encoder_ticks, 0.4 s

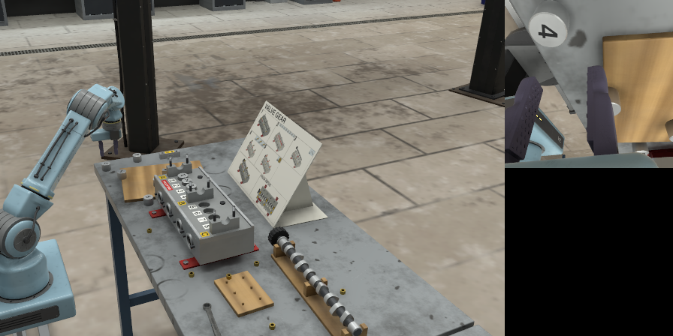R joints -28 46 40 74 -54 86 137, 446 453 79, -2 -3 -100, 100 -4 -2, 39. Torso joints 438. Base. Camera 71 -1447 922, 40 81 -43, 90 -44 1
1726,2571,2506,2895,1433,3025,3608,39,438,0,0,2048

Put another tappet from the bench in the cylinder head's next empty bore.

1683,2600,2499,2862,1428,3002,3622,38,438,0,0,2048
